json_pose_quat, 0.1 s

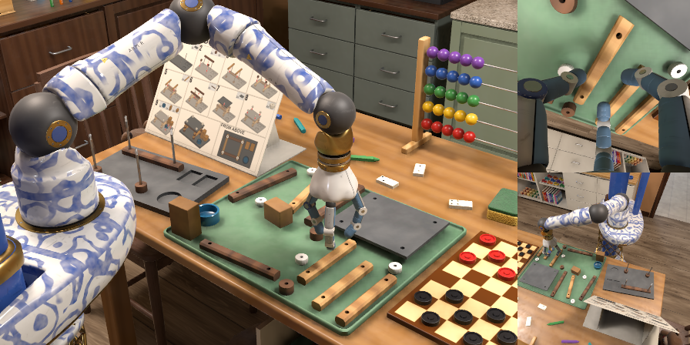R 290 -444 79, 0 0 -100, -33 -94 0, 46, tips 0 -31 147, 27 16 147, -27 15 147. Base. Camera -785 -801 840, 79 37 -48, 41 -91 -4
{"arm": {"position": [0.290, -0.444, 0.079], "rotation": [0.002, 0.986, -0.168, -0.001], "gripper": 0.046, "thumb": [0.000, -0.031, 0.147], "index": [0.027, 0.016, 0.147], "middle": [-0.027, 0.015, 0.147]}, "base": [0.000, 0.000, 0.000]}

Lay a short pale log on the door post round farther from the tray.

{"arm": {"position": [0.290, -0.445, 0.058], "index": [0.027, 0.015, 0.147]}}
